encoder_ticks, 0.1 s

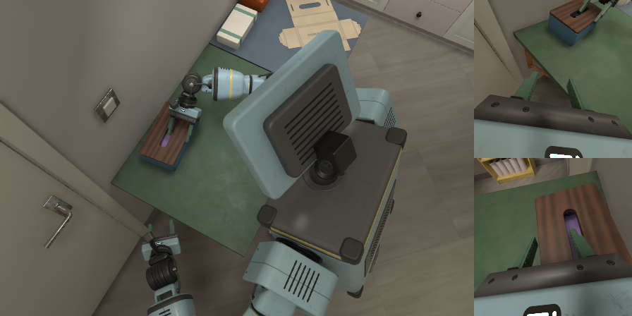R joints 76 20 -50 60 -85 77 -73, 587 -64 79, -9 74 -67, 99 11 -1, 65. L joints 34 73 -32 123 -101 33 -16, 454 262 116, 51 -60 -61, -76 -64 -1, 59. Torso joints 452. Base. Camera 162 350 1302, 14 -33 -93, -89 -46 3
2913,2271,1474,2736,1076,2920,1223,65,2440,2879,1681,3448,894,2425,1861,59,452,0,0,2048

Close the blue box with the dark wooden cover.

2912,2271,1473,2738,1074,2918,1223,72,2440,2880,1682,3449,894,2425,1862,59,452,0,0,2048
